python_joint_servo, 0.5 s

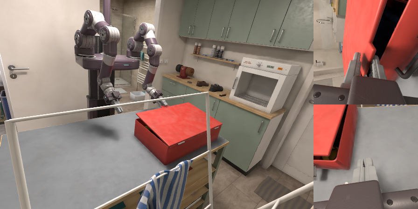R joints -13 43 59 96 1 -68 0, 427 -104 1029, 74 17 -65, 22 -98 0, 4. L joints 9 45 84 64 0 -79 -90, 439 253 1012, 89 15 -42, -42 -7 -91, 22. Torso joints 972. Base. Camera 1220 -514 1462, -69 61 -38, 61 78 13
right.servo_j([-0.235, 0.759, 1.024, 1.677, 0.012, -1.181, 0.005])
right.gripper.move(0.004)
left.servo_j([0.164, 0.789, 1.475, 1.124, 0.005, -1.380, -1.572])
left.gripper.move(0.022)
torso.move(0.972)
base.move(0.000, 0.000, 0.000)

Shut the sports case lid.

right.servo_j([-0.235, 0.759, 1.025, 1.678, 0.012, -1.183, 0.006])
right.gripper.move(0.007)
left.servo_j([0.170, 0.973, 1.449, 0.981, -0.002, -1.428, -1.574])
